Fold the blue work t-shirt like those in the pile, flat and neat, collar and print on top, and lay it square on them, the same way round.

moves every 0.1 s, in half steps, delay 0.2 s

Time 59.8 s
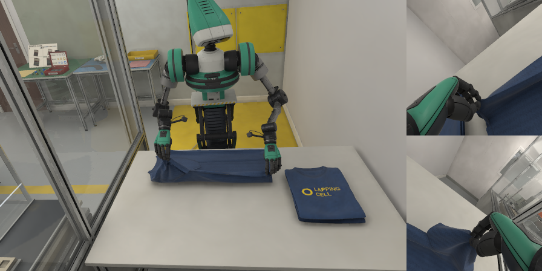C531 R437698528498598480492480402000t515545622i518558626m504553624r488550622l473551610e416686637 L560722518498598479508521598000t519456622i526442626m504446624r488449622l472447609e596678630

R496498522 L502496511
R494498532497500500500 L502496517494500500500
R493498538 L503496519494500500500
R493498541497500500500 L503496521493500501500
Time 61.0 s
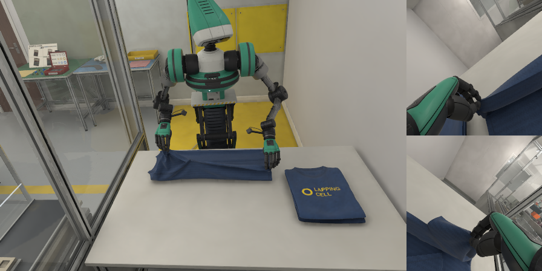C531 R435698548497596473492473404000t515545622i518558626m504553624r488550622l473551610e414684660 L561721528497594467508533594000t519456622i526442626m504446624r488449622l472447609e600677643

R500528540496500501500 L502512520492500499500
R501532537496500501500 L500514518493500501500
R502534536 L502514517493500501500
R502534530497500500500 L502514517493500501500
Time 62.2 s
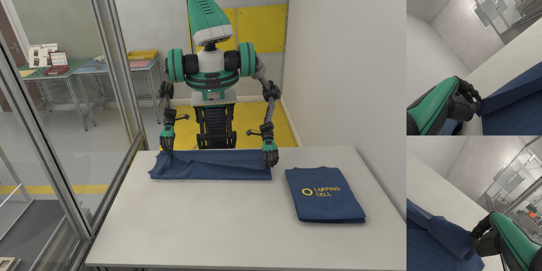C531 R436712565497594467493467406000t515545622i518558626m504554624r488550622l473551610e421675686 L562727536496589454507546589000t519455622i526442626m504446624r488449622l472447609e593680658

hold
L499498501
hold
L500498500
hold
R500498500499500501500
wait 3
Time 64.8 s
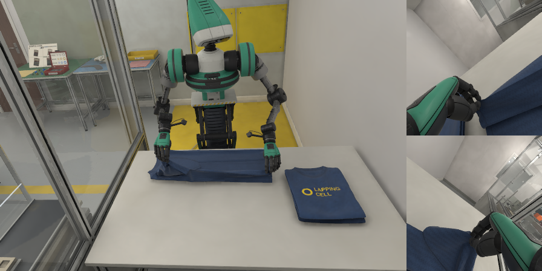C531 R435704528497597474492474404000t515545622i518558626m504554624r488550622l473551610e416686643 L561723521497594467508533594000t519455622i526442626m504446624r488449622l472447609e597679638

R500504479 L499500490
hold
R500498500500500500500 L501498501500500500500
hold
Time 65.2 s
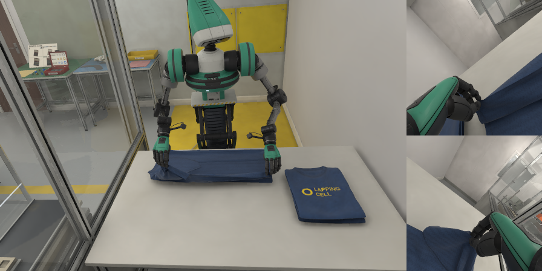C531 R435705523497597475492475404000t515545622i518558626m504553624r488550622l473551610e417686638 L561724519497595469508531595000t519455622i526442626m504446624r488449622l472447609e597679636

hold
hold
hold
hold
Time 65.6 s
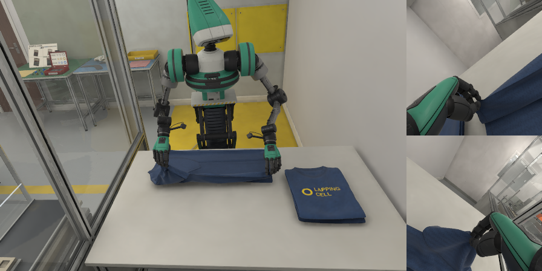C531 R435705523497597475492475404000t515545622i518558626m504553624r488550622l473551610e417686638 L561724519497595469508531595000t519455622i526442626m504446624r488449622l472447609e597679636

hold
hold
hold
hold
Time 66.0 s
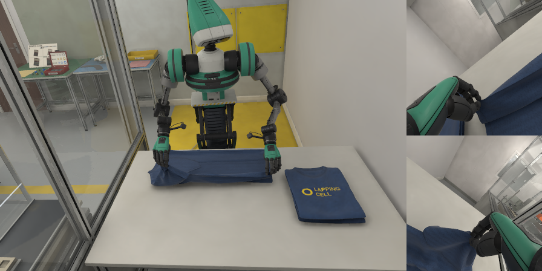C531 R435705523497597475492475404000t515545622i518558626m504553624r488550622l473551610e417686638 L561724519497595469508531595000t519455622i526442626m504446624r488449622l472447609e597679636

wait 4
R501498510 L498498504
R502498520 L499498508
R501496528 L501498513497500500500
R502498533499500499500 L502498514
R504498534 L502498514497500500500
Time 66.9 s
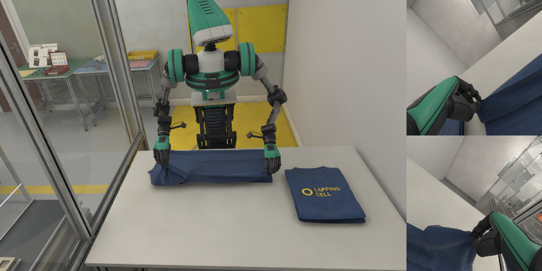C531 R435704527497597475492475404000t515545622i518558626m504553624r488550622l473551610e417687641 L561724521497595468508532595000t519455622i526442626m504446624r488449622l472447609e597679637

R503498537499500501500 L502496514496500501500
R502498538499500501500 L500498516496500501500
R502500541 L500500516497500500500
R503502543 L502500517496500498500
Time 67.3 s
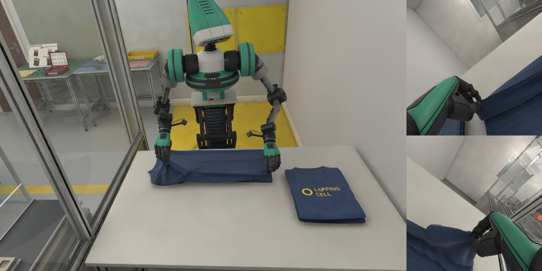C531 R436704534497596474492473404000t515545622i518558626m504554624r488550622l473551610e416686649 L561723524497594466507534594000t519455622i526442626m504446624r488449622l472447609e598679641

R504504544499500501500 L502498517494500500500e506496522
R504508544497500500500 L502500520496500501500
R504514547 L502502520496500501500
R504520547497500500500 L500504518494500500500
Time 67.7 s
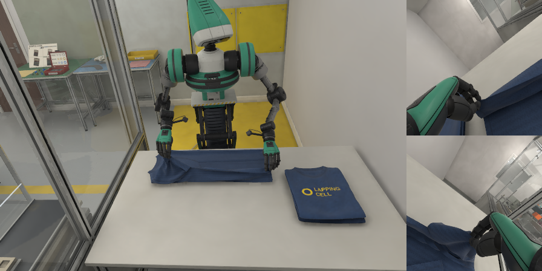C531 R436705543497596472492472404000t515545622i518558626m504554624r488550622l473551610e416685659 L561723527497593463507537593000t519455622i526442626m504446624r488449622l472447609e598678645

R503524546 L500506518494500500500
R504526544e504482555 L502508520494500500500
R504526544499500501500e504482553 L502512520493500501500
R505526541497500500500 L500512518493500501500
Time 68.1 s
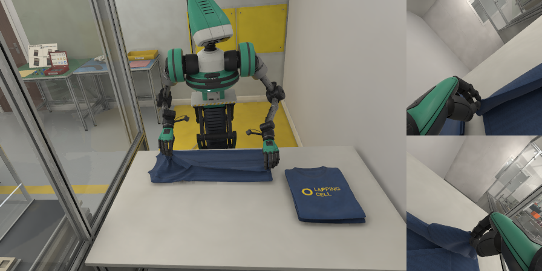C531 R437709552497596471492471405000t515545622i518558626m504554624r488550622l473551610e418682670 L561724531497591459507541591000t519455622i526442626m504446624r488449622l472447609e597679651

R503528540 L500514518494500500500
R503526537 L502510514494500500500
R503528537499500501500 L500512516496500501500
R504528534 L501512513496500501500
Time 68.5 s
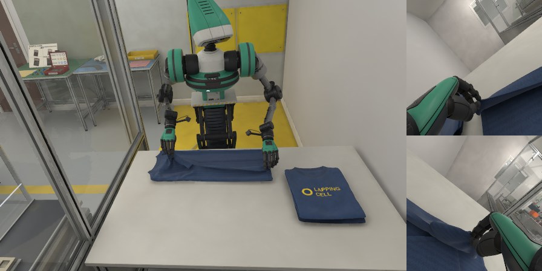C531 R438715561498595470492469405000t515545622i518558626m504554624r488550622l473551610e420678680 L562726534496589455507545589000t519455622i526442626m504446624r488449622l472447609e594680656

R504528531497500500500 L501510513494500500500
R504528529 L501512513
R503528527 L501512513497500500500
R503526524499500501500 L499510508
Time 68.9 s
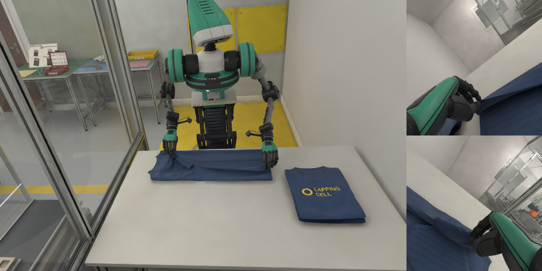C531 R439720567497595468492468406000t515545622i518558626m504554624r488550622l473551610e424675688 L562729537496588452507548588000t519455622i526442626m504446624r488449622l472447609e592681660

R501526523 L501510507497500500500
R502522520 L501508507
R502518517499500499500 L501508507497500500500
R501512510
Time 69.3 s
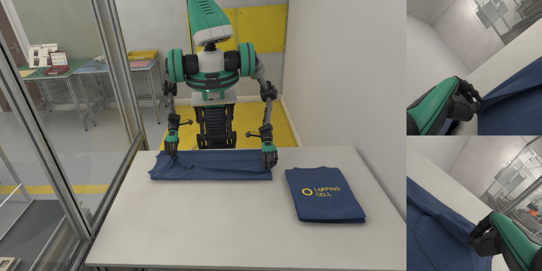C531 R440725572497594467493467406000t515545622i518558626m504554624r488550622l473551610e427672692 L562731538496587451507549587000t519455622i526442626m504446624r488449622l472447609e589682662

hold
L500500500
hold
hold
hold
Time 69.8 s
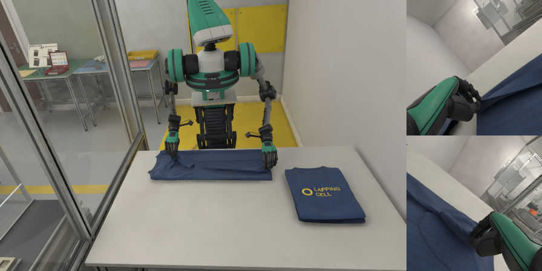C531 R440727573498594467493467406000t515545622i518558626m504554624r488550622l473551610e428672693 L562731539496587450507550586000t519455622i526442626m504446624r488449622l472447609e588682663

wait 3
R501506504 L501502501
R502512511 L500504503501500501500
R502518517e504490510 L500508506503500500500
R500522518e498488510 L500508506503500500500
R500526521e501490510 L501508507503500500500
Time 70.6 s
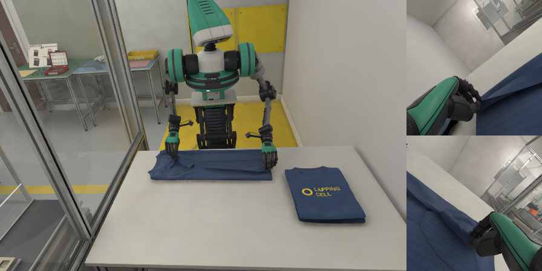C531 R440729575498594467493467406000t515545622i518558626m504554624r488550622l473551610e429671695 L562732539496587451507549587000t519455622i526442626m504446624r488449622l472447609e588682663

R502526520e511494512 L500510506503500500500
R502522517500502500500e514496509 L501508504
R501516513e514496507 L501506504501500499500
R501510507
